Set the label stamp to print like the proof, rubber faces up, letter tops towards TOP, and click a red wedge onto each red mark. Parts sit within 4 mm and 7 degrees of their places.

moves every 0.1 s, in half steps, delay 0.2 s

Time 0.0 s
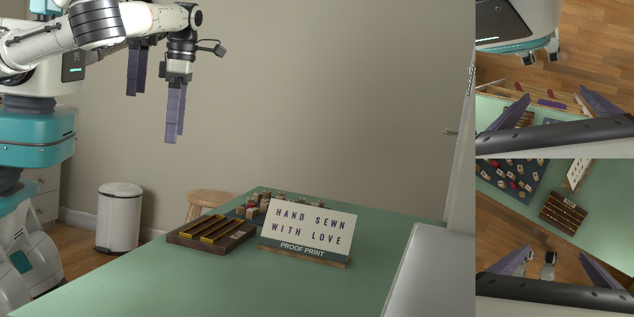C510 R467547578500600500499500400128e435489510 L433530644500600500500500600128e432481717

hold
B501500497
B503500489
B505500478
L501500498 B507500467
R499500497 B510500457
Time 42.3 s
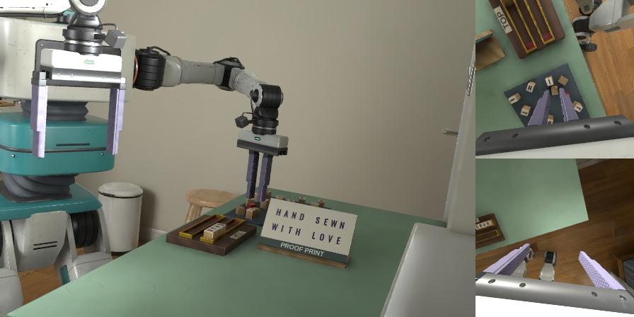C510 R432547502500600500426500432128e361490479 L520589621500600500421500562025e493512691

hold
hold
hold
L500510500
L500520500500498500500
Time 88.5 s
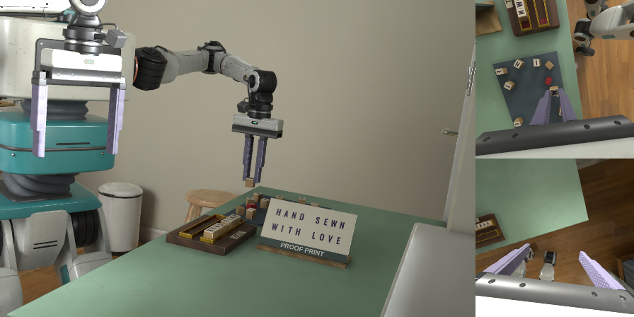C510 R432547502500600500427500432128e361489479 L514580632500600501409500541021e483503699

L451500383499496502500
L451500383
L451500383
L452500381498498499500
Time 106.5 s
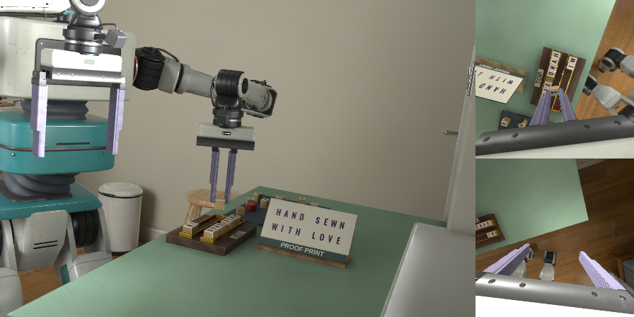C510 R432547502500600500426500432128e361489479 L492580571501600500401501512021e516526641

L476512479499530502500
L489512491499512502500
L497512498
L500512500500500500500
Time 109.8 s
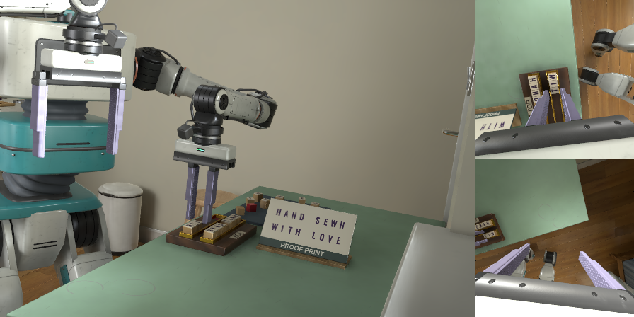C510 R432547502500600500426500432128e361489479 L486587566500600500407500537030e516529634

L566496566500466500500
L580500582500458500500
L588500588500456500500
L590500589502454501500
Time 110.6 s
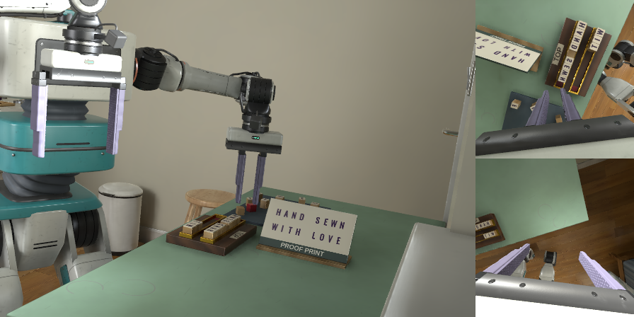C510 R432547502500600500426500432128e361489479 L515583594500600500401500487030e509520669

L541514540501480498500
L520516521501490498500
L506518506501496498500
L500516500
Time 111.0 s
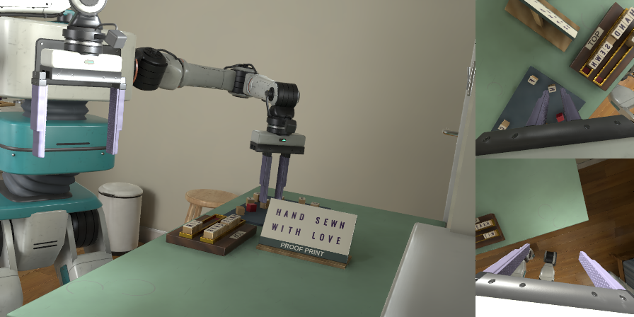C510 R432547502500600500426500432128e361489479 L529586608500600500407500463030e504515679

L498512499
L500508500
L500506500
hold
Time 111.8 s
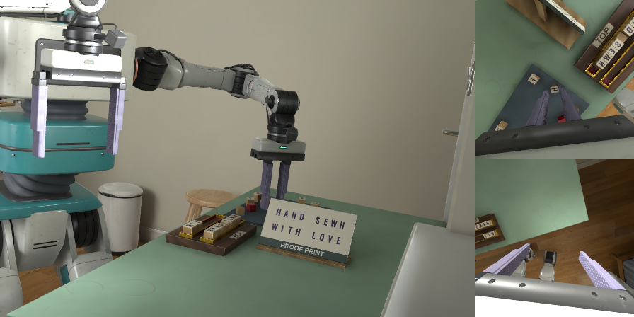C510 R432547502500600500426500432128e361489479 L530590609500600500407500462030e504515679

L500524500
L500524500
L500516500500498500500
hold
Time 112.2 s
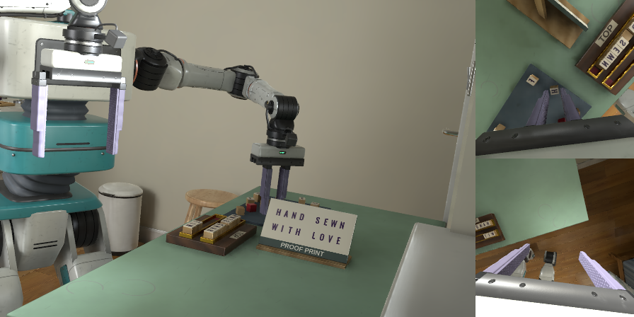C510 R432547502500600500427500432128e361489479 L530594609500600500407500462030e504516679

hold
L500498500500500500470
L500500500
hold
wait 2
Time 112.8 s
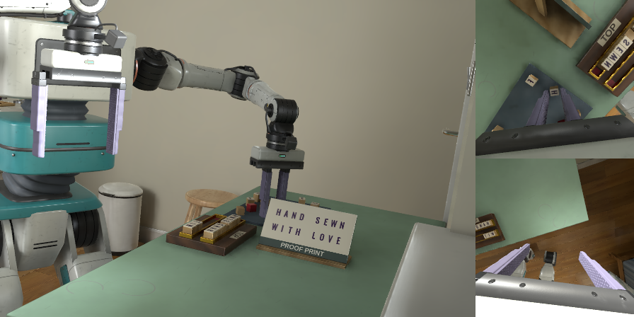C510 R432547502500600500426500432128e361489479 L530595609500600500408500462030e504516679

hold
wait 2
L501488498
L501474498
L500458500
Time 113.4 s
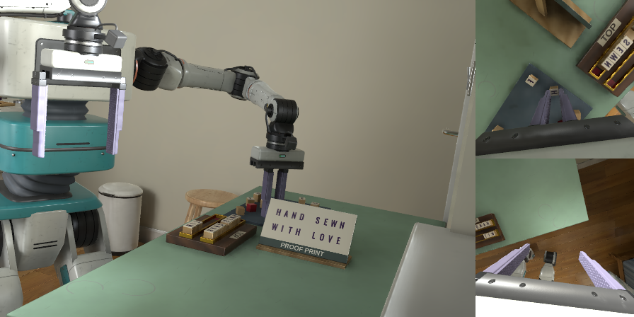C510 R432547502500600500426500432128e361489479 L530594609500600500408500462021e504516679

L495448497500502500500
L482448483500510500500
L464454468500520500500
L439470444500532500500
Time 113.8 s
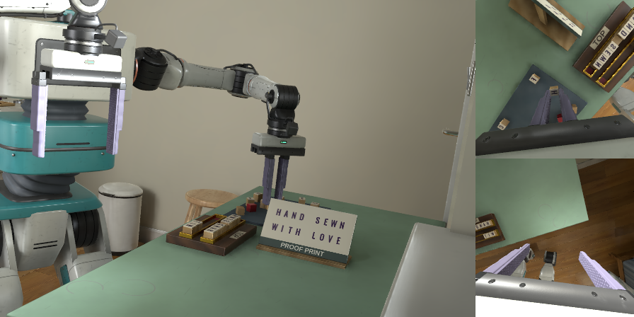C510 R432547502500600500426500432128e361489479 L528584607501600500406500465021e504515679

L419486424502544501500e535518441
L408496414501550503500e538526422
L406498410499550502500e536530414
L405504412499550502500e532530399
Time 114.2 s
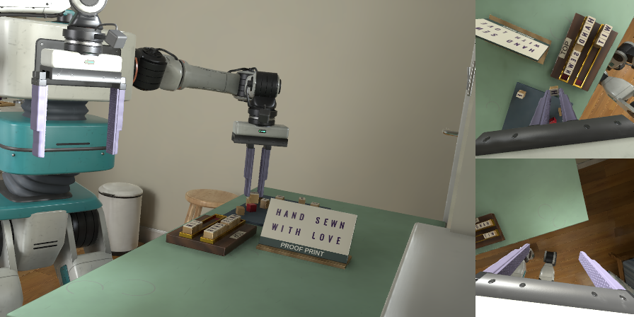C510 R432547502500600500426500432128e361489479 L511579592501600500400501495021e510519666

L410504415500550500500
L424508430499540502500
L444510448499530502500
L468512472499516502500
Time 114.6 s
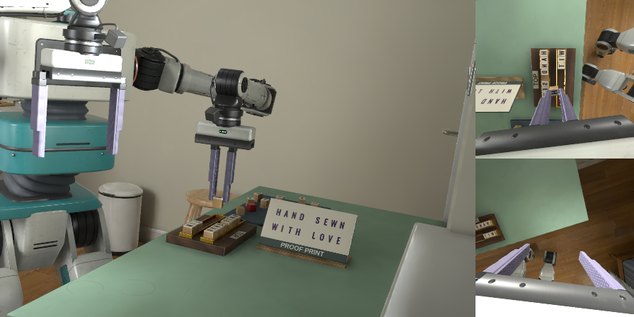C510 R432547502500600500426500432128e361489479 L492580574500600500405500530021e516526644

L486514488499506502500
L497514498
L500512500
L500508500
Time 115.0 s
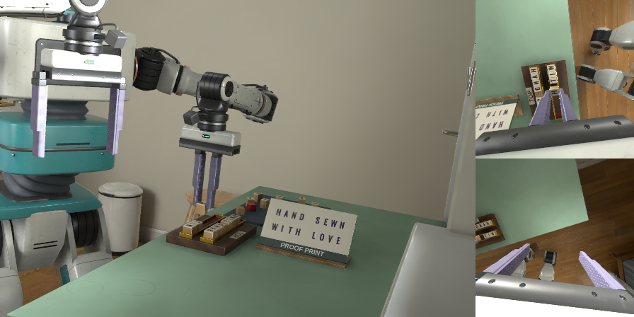C510 R432547502500600500427500432128e361489479 L487583570500600500408500538021e516528639

L500504500
L500502500
hold
hold
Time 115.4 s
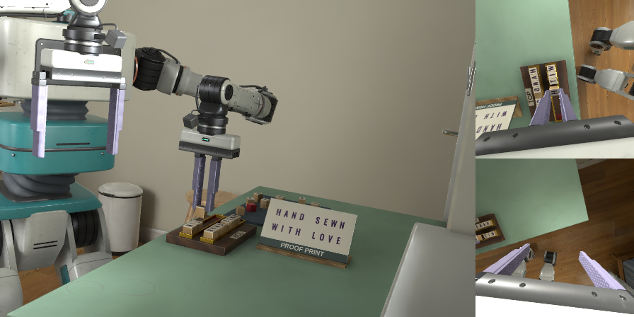C510 R432547502500600500426500432128e361489479 L488584570500600500407500538021e516528639

L500510500
L500520500
L500522500501500498500
L501522498
L499520497
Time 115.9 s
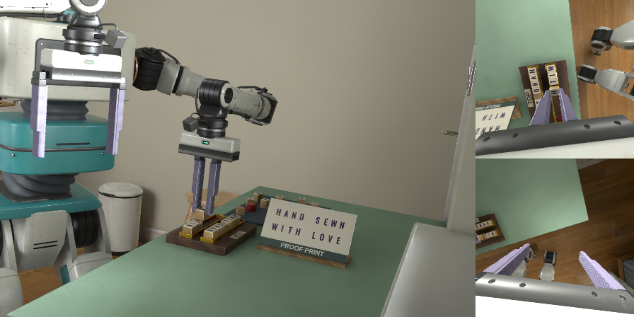C510 R432547502500600500426500432128e361489479 L488587570500600500407500538021e515530639

L498518496
L498514496
L499510497
hold
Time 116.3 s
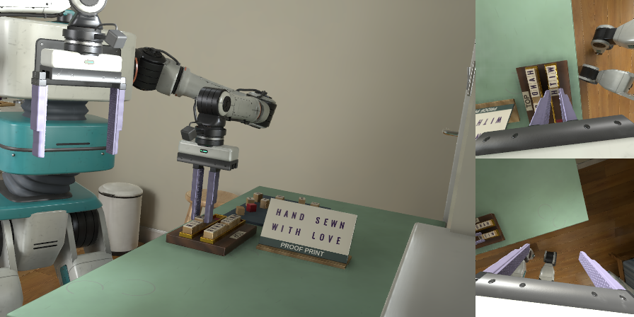C510 R432547502500600500426500432128e361489479 L487591569500600501407500538021e515532638

hold
L500502500500500500510
L500502500500500500509
hold
hold
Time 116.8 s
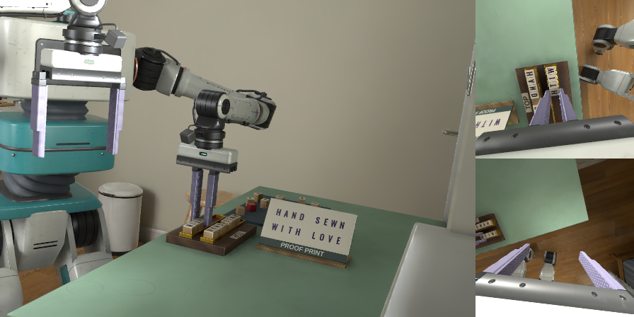C510 R432547502500600500426500432128e361489479 L487592569500600500407500538021e515532638

hold
hold
L500492500
L500478500
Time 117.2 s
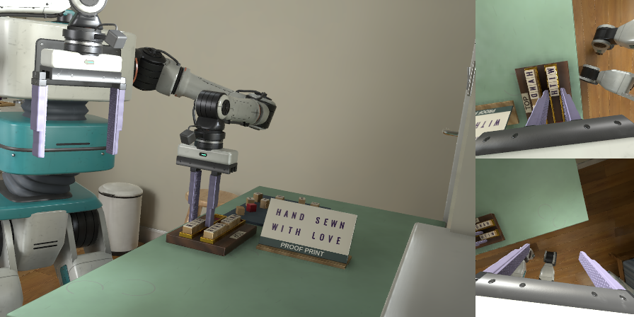C510 R432547502500600500426500432128e361489479 L487592569500600500407500538030e515532638

L502466504500502500500
L505458511500506500500
L513466528500516500500
L526482554500528500500
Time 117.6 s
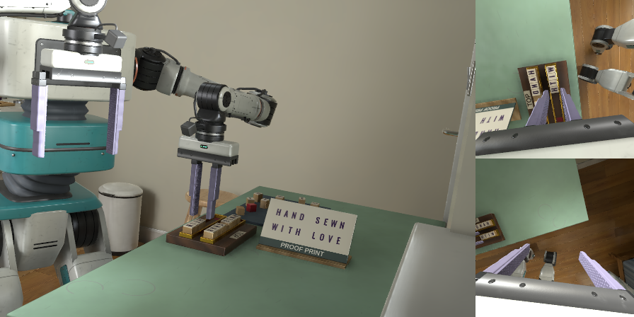C510 R432547502500600500426500432128e361489479 L488586570500600500408500540030e516529639

L539496579500540500500
L545500598500550500500
L548500604502556501500
L548500607502558501500
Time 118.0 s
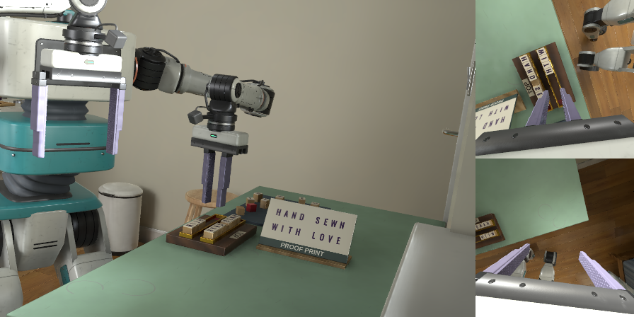C510 R432547502500600500427500432128e361489479 L496583586501600500423501564030e513523659

L549502606500556500500
L549504606500556500500
L545506595503550499500
L536510575503540499500
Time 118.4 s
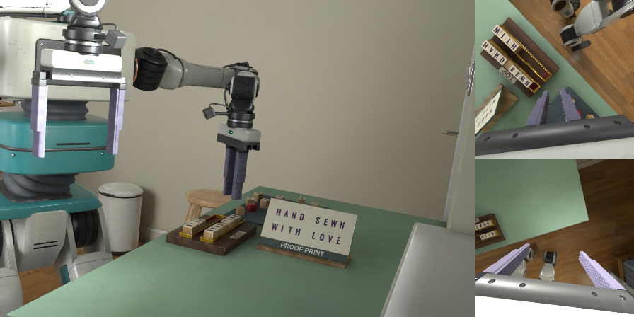C510 R432547502500600500426500432128e361489479 L506584610500600499457501590030e499511685

L523516549502526501500
L512516525500512500500
L504516508501504498500
L502516501501502498500
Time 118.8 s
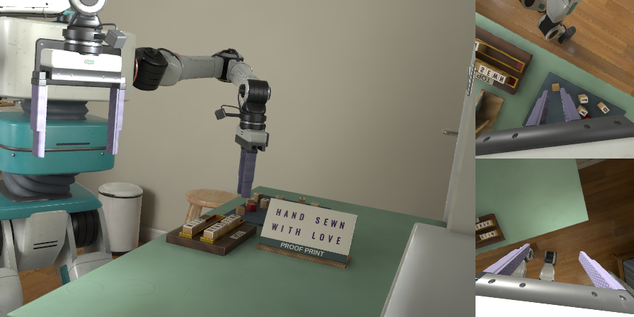C510 R432547502500600500426500432128e361489479 L512587622500600499477500597030e491505693

L498514499
L500508500
L500504500
hold
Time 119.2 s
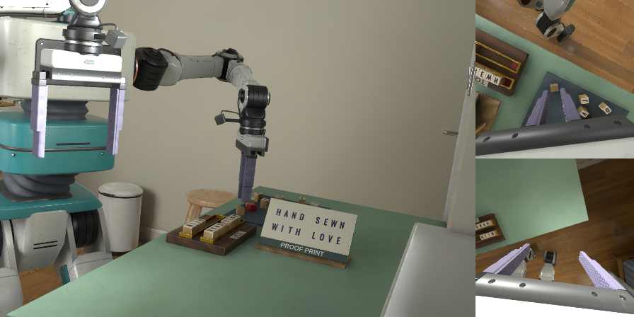C510 R432547502500600500426500432128e361489479 L512589622500600500478500598030e492505692

hold
hold
L500510500
L500522500500502500500
L500526500
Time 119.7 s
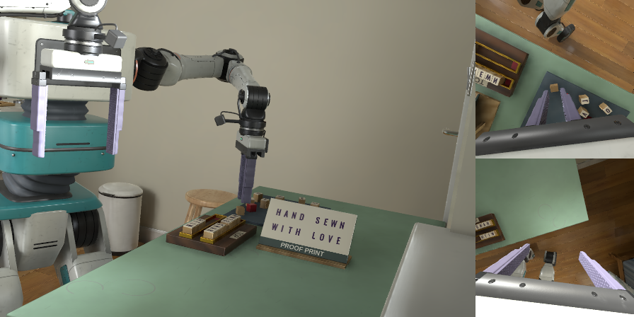C510 R432547502500600500427500432128e361489479 L512590622500600500478500598030e492505692

L501524498500502500470
L500518500
L500508500
hold
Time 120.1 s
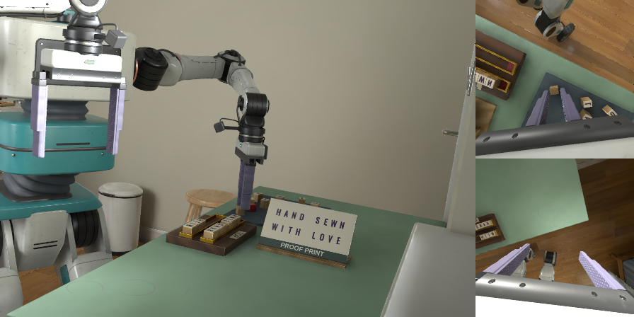C510 R432547502500600500427500432128e361489479 L512595622500600500479500598030e493506691

hold
hold
hold
hold
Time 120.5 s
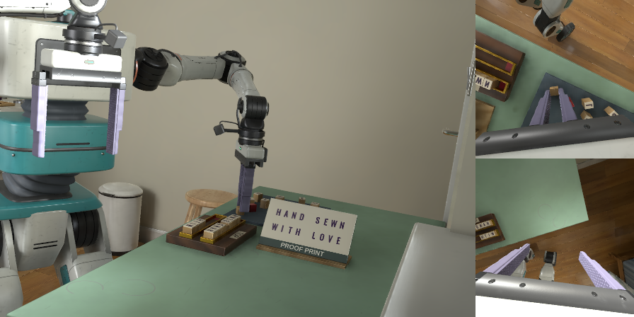C510 R432547502500600500426500432128e361489479 L512596622500600500479500598021e493506691

hold
L500488500
L500474500
L500460500500498500500e492504509
L498450496500496500500e493506507
L492448480500488500500e506506494
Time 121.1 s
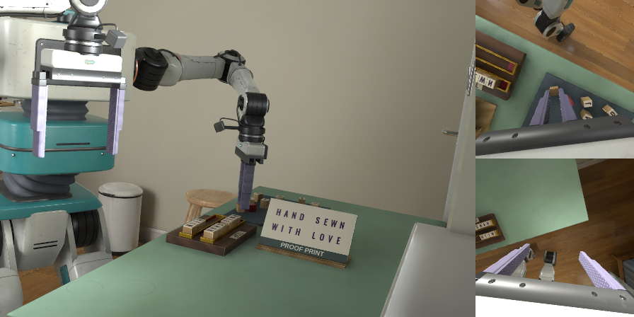C510 R432547502500600500426500432128e361489479 L512592622500600500479500598021e492506692

L479456459502476501500
L466472432502460501500
L458486409500448500500
L451496394499440502500
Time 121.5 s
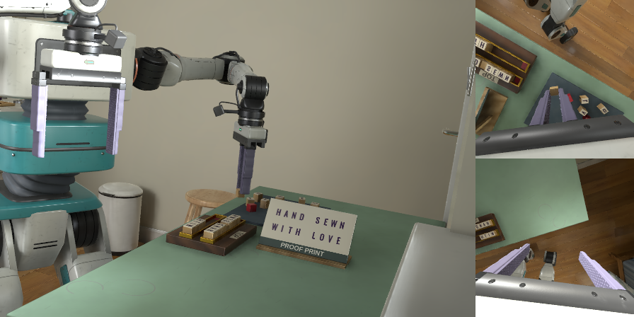C510 R432547502500600500426500432128e361489479 L509581615500600500465500594021e498510687

L448500391499436502500
L448502391498434499500
L449504396498438499500
L457508413498448499500
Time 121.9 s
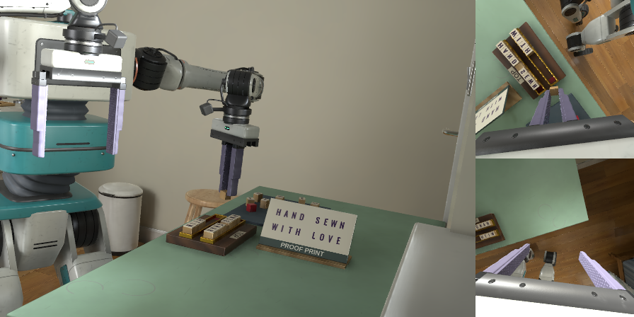C510 R432547502500600500426500432128e361489479 L498580592500600501428499569021e512522662

L469510436497462501500e511520423
L483512464497478501500e504508462
L493514486499490502500e500506486
L498514496e500502500
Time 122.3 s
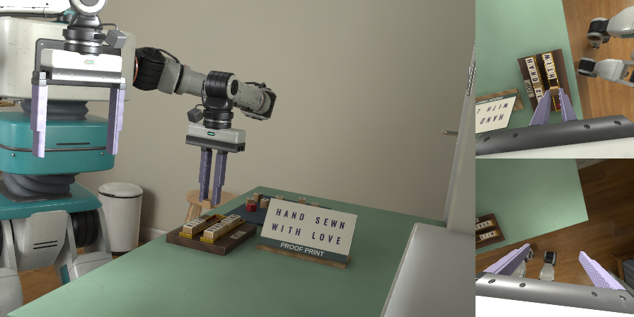C510 R432547502500600500426500432128e361489479 L490582575500600500408500540021e516527644

L500512500e499502502
L500506500
L500504500
L500502500
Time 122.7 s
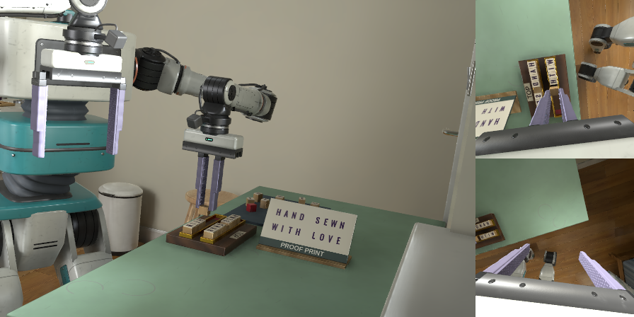C510 R432547502500600500426500432128e361489479 L489585574500600500407500538021e515528644

hold
hold
L500510500
L500518500
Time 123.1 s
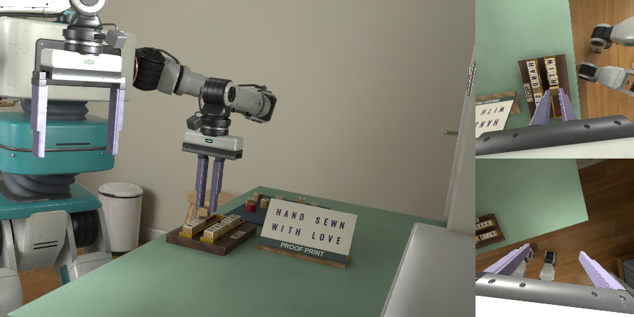C510 R432547502500600500426500432128e361489479 L489585574500600500407500538021e515528644

L500522500
L498522499
L498520499
L499518497
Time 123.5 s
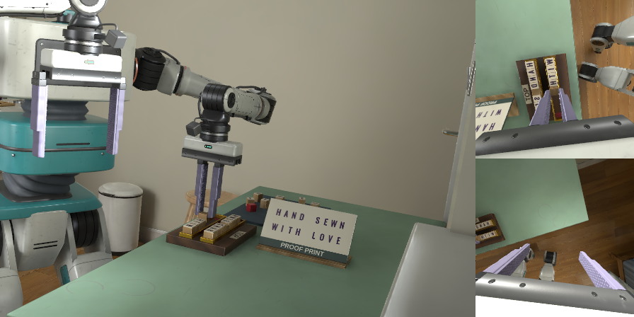C510 R432547502500600500426500432128e361489479 L489590574500600500407499538021e515530644

L499514497
L499508497
L498504499
hold
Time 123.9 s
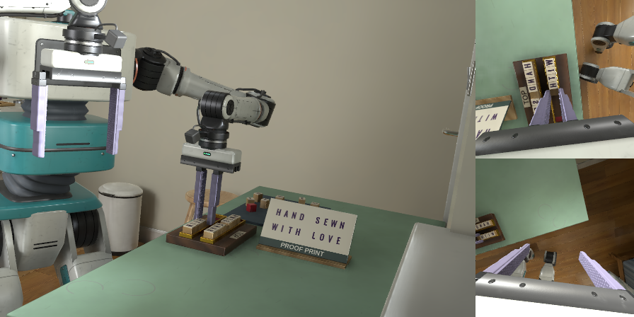C510 R432547502500600500426500432128e361489479 L489593573500600500407500538021e515531644

hold
L498502499500500500510
L498502499500500500509
hold
hold
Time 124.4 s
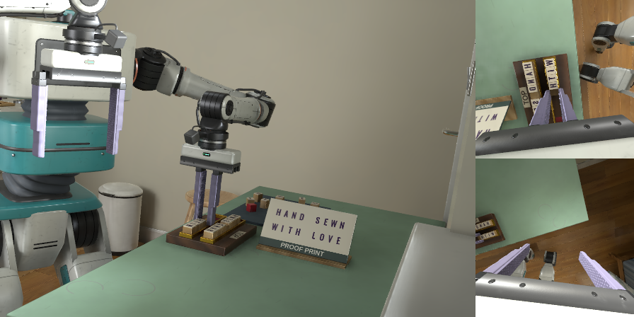C510 R432547502500600500426500432128e361489479 L489593573500600500407500538021e515531644

hold
hold
L502490501
L502476501
